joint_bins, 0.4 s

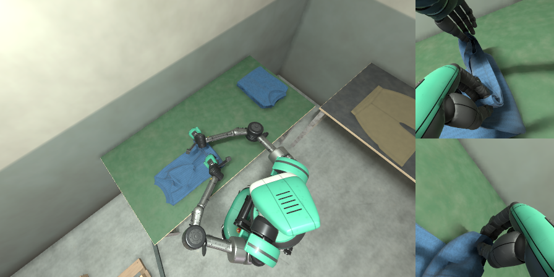R joints 90 33 -74 84 38 -94 57, 649 -202 150, -3 -26 -96, 95 -31 5, 0, tips 14 44 123, 20 57 125, 5 56 125, -12 51 122, -28 53 109. L joints 118 23 -107 111 67 -46 90, 454 -125 149, -13 -34 -93, -94 35 0, 0, tips 15 -43 123, 21 -57 126, 3 -55 125, -13 -51 121, -27 -53 109. Torso joints 208. Base. Camera 258 225 1366, 24 -34 -91, -87 -50 -4

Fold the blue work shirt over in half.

128 129 128 129 128 129 128 1 128 128 128 128 128 128 128 128 128 128 128 128 128 128 128 128 127 128 128 128 127 128 2 128 128 128 128 128 128 128 128 128 128 128 128 128 128 128 128 159 210 128
